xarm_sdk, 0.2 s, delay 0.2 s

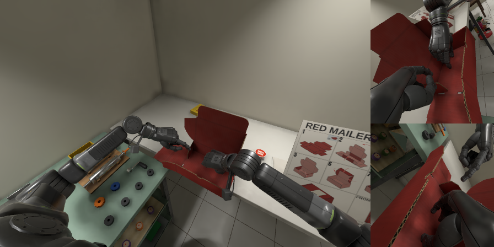R 451 57 838, 35 -5 -93, 16 99 1, 30, tips 14 16 124, 15 77 126, 6 43 74, -10 40 66, -22 39 59. L 450 234 893, 20 -23 -95, -37 88 -30, 0, tips 32 -78 94, 28 -110 121, 6 -40 64, -10 -37 59, -22 -37 54. Base. Head 22 38. Camera 90 33 1391, 71 30 -64, 38 -93 -1
right.set_servo_cartesian([451.2, 56.7, 837.6, 179.6, 21.0, 170.8])
right.set_gripper_position(262)
right.move_thumb(14.5, 15.7, 124.3)
right.move_index(15.2, 77.3, 125.5)
right.move_middle(5.9, 43.4, 74.0)
right.move_ring(-9.9, 40.2, 65.7)
right.move_little(-21.7, 39.2, 59.2)
left.set_servo_cartesian([450.3, 234.2, 893.2, -162.6, 5.4, -155.5])
left.set_gripper_position(0)
left.move_thumb(32.4, -78.3, 94.3)
left.move_index(28.4, -110.1, 121.0)
left.move_middle(5.6, -40.3, 64.1)
left.move_ring(-10.2, -37.4, 59.1)
left.move_little(-22.3, -37.5, 54.1)
base.move(0.0, 0.0, 0.0)
head.move(22.1, 37.9)

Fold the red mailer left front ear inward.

right.set_servo_cartesian([450.3, 55.8, 826.1, 179.7, 20.2, 170.7])
right.set_gripper_position(129)
right.move_thumb(21.3, 23.1, 124.1)
right.move_index(16.1, 80.8, 125.4)
right.move_middle(5.8, 43.8, 73.7)
right.move_ring(-10.0, 41.0, 65.0)
right.move_little(-21.0, 38.9, 58.4)
left.set_servo_cartesian([392.4, 301.0, 901.6, -166.8, 2.7, -169.8])
left.move_index(29.0, -109.8, 120.9)
left.move_middle(5.6, -40.1, 64.3)
left.move_ring(-10.3, -37.5, 59.0)
left.move_little(-22.1, -37.5, 54.0)
